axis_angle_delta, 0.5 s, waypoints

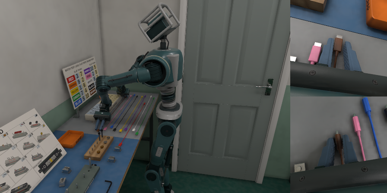R 425 -403 16, 1 -69 -73, -100 -1 0, 17. L 419 221 15, -2 84 -54, 100 2 0, 21. Base. Camera -149 1355 711, 20 -91 -36, -98 -21 0

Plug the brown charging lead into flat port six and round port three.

right position: 0.0 0.0 -0.3; rotation: 0.40 -0.92 -0.01 0.5; gripper: 0.0
left position: 0.0 0.0 -0.3; rotation: -0.41 -0.49 -0.77 0.6; gripper: 0.1
base: 0.0 0.0 0.0
